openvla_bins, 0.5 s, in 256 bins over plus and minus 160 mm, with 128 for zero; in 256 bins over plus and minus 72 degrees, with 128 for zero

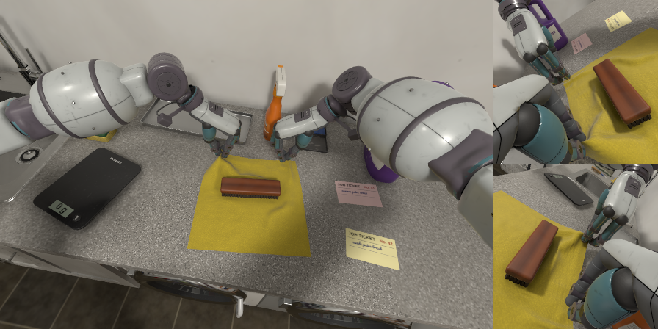R 115 -27 674, -6 61 79, -99 -15 4, 0, tips 20 51 153, 30 65 155, 6 64 154. L -70 -40 668, -6 61 79, -100 1 -8, 0, tips 20 -46 154, 29 -63 155, 6 -58 154. Base. Camera 1473, 7 -61 -79

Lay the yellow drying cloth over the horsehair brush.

129 128 134 128 128 128 76 128 107 128 129 146 128 128 143 128 128 128 128 128 128 128 0 128 128 128 128 128 128 128 128 128 128 128 128
